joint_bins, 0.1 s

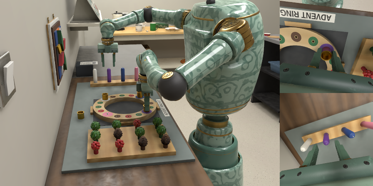R joints 105 61 -106 94 -116 95 99, 503 -374 136, 0 0 -100, -100 8 0, 48. L joints 71 27 -85 119 104 -117 -59, 362 72 59, 0 0 -100, 13 99 0, 28. Torso joints 308. Base. Camera 564 1165 557, -14 -92 -36, -99 16 0

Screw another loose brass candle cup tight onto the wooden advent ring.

128 128 128 128 128 128 128 112 123 128 134 128 129 122 86 0 128 128 128 128
